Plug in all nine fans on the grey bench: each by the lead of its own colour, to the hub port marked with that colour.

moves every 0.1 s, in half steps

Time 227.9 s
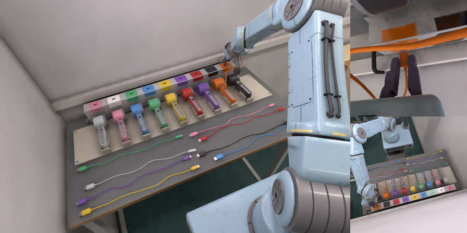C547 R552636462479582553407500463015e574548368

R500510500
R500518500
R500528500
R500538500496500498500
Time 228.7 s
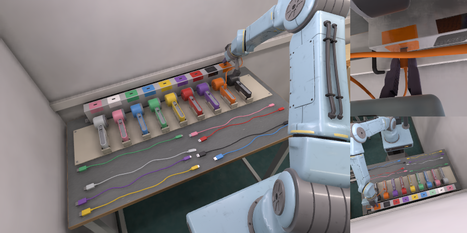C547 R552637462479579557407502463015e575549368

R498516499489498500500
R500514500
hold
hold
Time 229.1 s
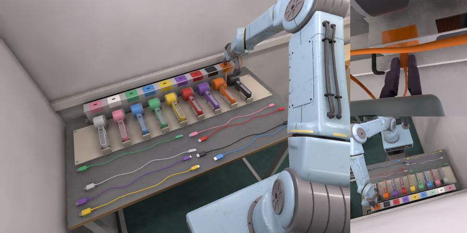C547 R552637462479581554407501462015e575549368

R498506499
R498498499
R498488499
R500482500
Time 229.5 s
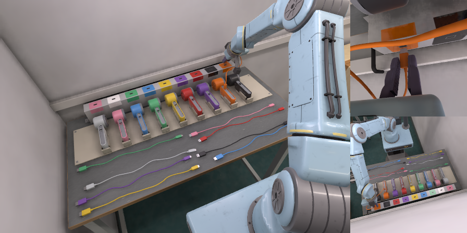C547 R551636462479582553407500462015e574548368

R502488501502500501500
hold
hold
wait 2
R502506496498500499500
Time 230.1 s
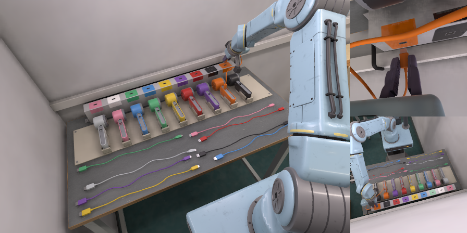C547 R552634462478581554407500462015e575547368

R502510495496502498500
R500512496
R499510497
R500510500
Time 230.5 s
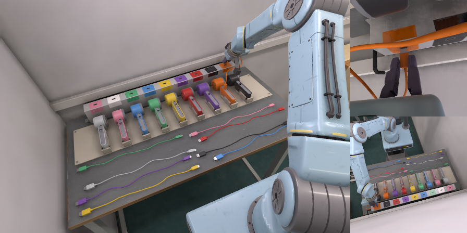C547 R552637461480583553407500463015e574548368

R500512500
R500518500
R500524500
R500530500496500500500
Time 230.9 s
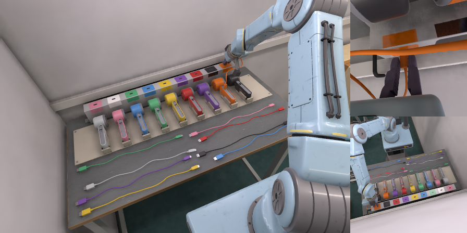C547 R552638461479582554407501463015e574549369

R500534500494500499500
R502528501498500499500
R502526501501500503500
R502514501497500501500
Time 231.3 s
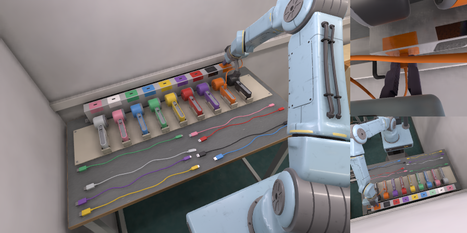C547 R552639461479581555407501463015e575550369

R502502501494500499500
R502498501
hold
hold
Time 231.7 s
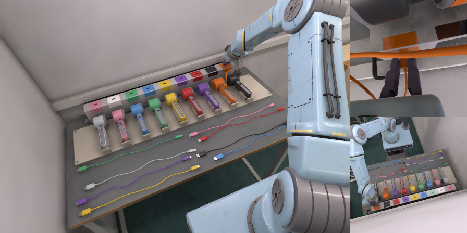C547 R552639461479582553407500463015e575550369

R500498500500500500510
hold
hold
hold
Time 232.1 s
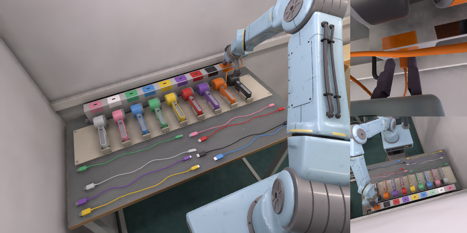C547 R552639461479582552407500463025e575550369

R502492496498500499500
R501482492
R502462486495500498500
R503442484489500495500
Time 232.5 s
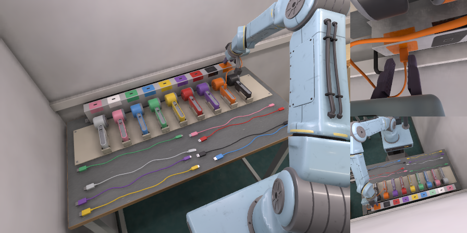C547 R552635459480584551407500463025e574546367

R504424482485500493500
R507414479484500493500
R512408473479496493500
R517408466475492493500
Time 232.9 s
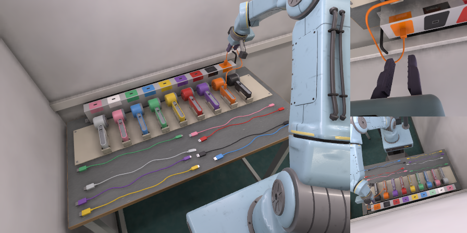C547 R554616454484590539408500462025e570536360

R528430458468482492500
R537464446464470493500
R543498443463462494500
R545518443464460493500
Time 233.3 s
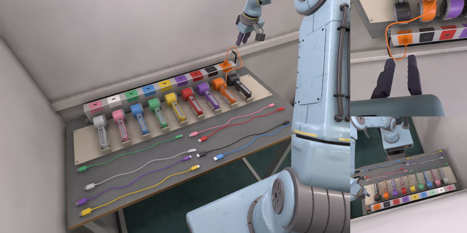C547 R560606445484597516414495448025e573535358

R543528443465458491500
R545530443467456490500
R548530442469454486500
R546530442471452483500
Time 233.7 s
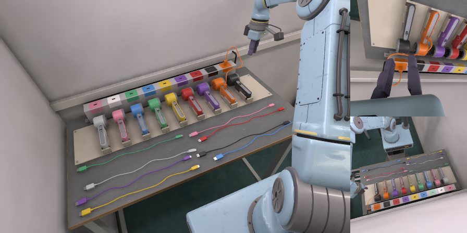C547 R571612430493598483437483424025e576538361

R544530441475452478497
R546530442479452473497
R546530442484452471500
R548532442488452468500
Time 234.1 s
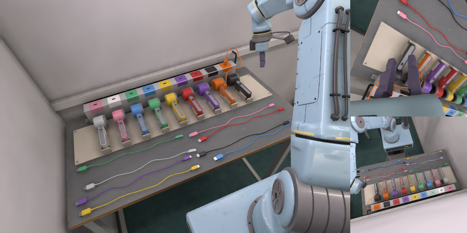C547 R581619417520593470464478409022e573536359

R548530442493452466500
R545528443499454467500e485466469
R545528443506456468500
R547528444510456467500
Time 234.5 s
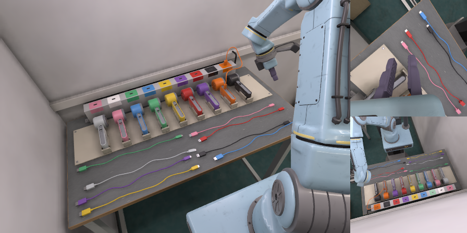C547 R590624406548585478489481402022e569529353

R544528445514456469500
R544530445516458470500
R539532452516464474500e462492496
R530534463514472482500e458504510
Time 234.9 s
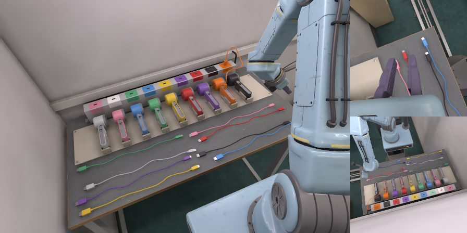C547 R601632393571570509521492403022e562524349

R525532469513478486500e461516520
R523532473513480486500e475524526
R522548475513480486500e497542542
R521564478512482488500
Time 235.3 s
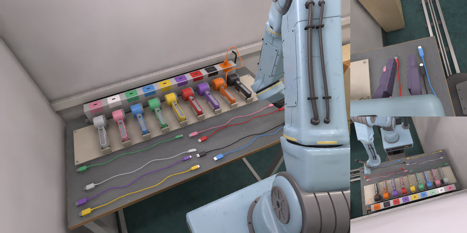C547 R606640387574561527536498407022e557530356

R514562484508488492500
R505544494503494497500
R501522498
R500508500
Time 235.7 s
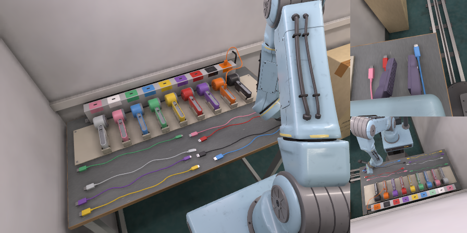C547 R608650384575557533541500409022e559540364

R500502500
hold
hold
R503508503
R508520508
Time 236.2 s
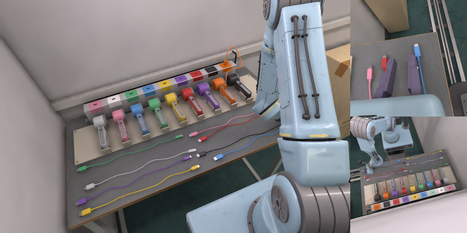C547 R608652385575557533541500409022e559541365

R509528510
R507528510
R504526506502498501500
R503522503
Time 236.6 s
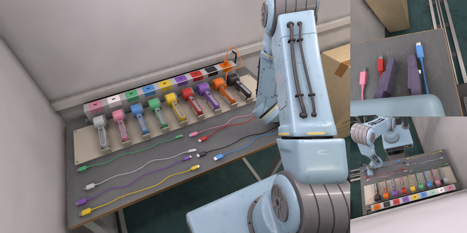C547 R610658387574557534542500409022e561547369

R505512494500500500500
R507504485
R510500478
R510500478
